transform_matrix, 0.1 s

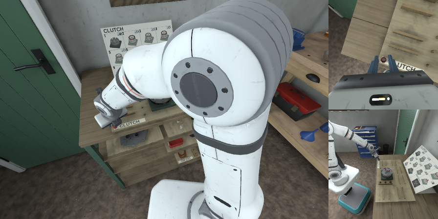R 352 421 50, 28 30 -91, 74 -67 0, 27. Camera 1 158 569, 65 6 -76, 10 -100 0
matrix: 0.612 0.740 0.280 0.352 0.674 -0.673 0.304 0.421 0.413 0.003 -0.911 0.050; gripper: 0.027

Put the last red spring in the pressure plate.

matrix: 0.612 0.740 0.279 0.352 0.675 -0.673 0.303 0.421 0.412 0.003 -0.911 0.045
